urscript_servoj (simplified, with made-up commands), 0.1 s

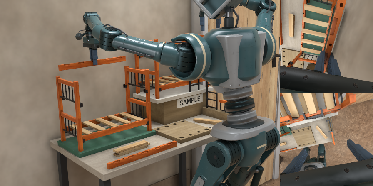R joints 143 52 -109 94 -56 112 -137, 389 -288 1281, -1 0 -100, 0 -100 0, 110. L joints 107 37 -91 57 -84 104 110, 579 322 1151, 1 0 -100, 100 1 1, 11. Torso joints 434. Base. Camera -958 1200 1406, 78 -58 -23, -60 -80 -4
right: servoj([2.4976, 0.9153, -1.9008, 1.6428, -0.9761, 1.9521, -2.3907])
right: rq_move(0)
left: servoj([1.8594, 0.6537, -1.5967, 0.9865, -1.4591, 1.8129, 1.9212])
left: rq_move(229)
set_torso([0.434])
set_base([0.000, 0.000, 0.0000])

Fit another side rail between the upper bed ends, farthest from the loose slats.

left: servoj([1.8540, 0.6489, -1.6059, 0.9853, -1.4719, 1.8107, 1.9194])
left: rq_move(254)
set_base([0.000, 0.000, -0.0001])
